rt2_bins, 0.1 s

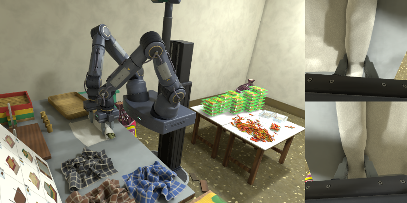R 422 -42 796, 0 0 -100, 100 3 0, 33. L 418 108 796, 0 0 -100, -100 -3 0, 32. Base. Camera 836 997 1390, -57 -72 -39, -80 59 7

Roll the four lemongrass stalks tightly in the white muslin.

0 128 128 128 127 133 128 184 128 128 128 128 134 128 185 128 128 128
